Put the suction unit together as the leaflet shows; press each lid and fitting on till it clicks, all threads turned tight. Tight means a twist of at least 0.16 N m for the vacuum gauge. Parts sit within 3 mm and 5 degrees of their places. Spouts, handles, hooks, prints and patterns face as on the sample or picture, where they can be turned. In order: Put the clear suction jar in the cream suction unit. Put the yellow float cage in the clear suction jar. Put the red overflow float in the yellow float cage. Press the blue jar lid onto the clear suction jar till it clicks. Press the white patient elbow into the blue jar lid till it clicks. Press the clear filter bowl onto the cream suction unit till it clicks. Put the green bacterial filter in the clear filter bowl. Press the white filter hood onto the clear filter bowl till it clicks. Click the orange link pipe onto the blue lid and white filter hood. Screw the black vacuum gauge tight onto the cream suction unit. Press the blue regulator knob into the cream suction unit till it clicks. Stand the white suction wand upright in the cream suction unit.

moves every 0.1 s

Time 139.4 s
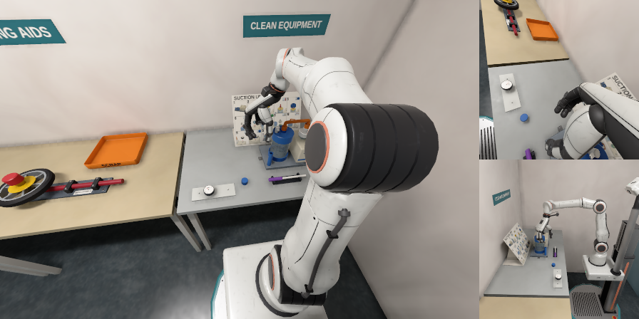C547 R524614386516595473427530562064t521524676i533609678m509609678r486557594l470555584e539534284

R465521475504482507500
R465522476504482507500
R464523476504483506500
R464522476504483506500
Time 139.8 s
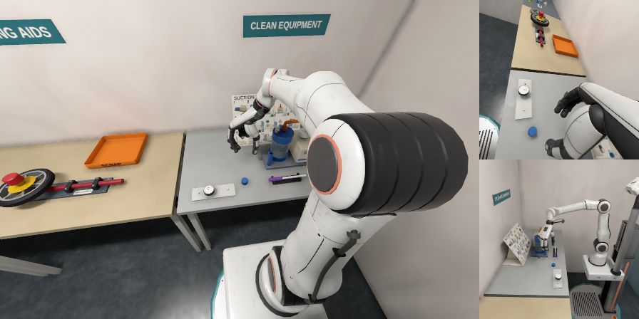C547 R508624376514598483411520541064t521524676i533609678m509609678r486557594l470555584e538533278

R464523476504482507500
R464524476504482507500
R464526476503483506500
R462528475503483506500
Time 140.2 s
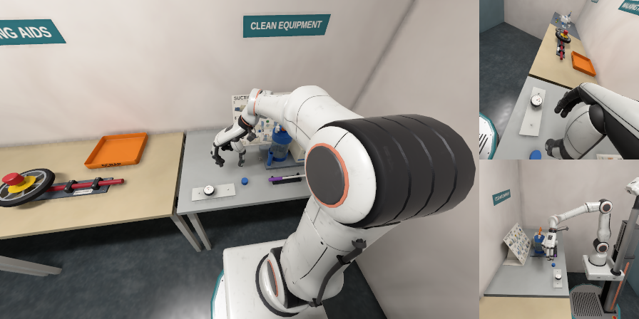C547 R494633367510599491403512520064t521524676i533609678m509609678r486557594l470555584e537533275

R462529475504483506500
R462530474504484506500
R464529476503486506500
R468528479502488505500
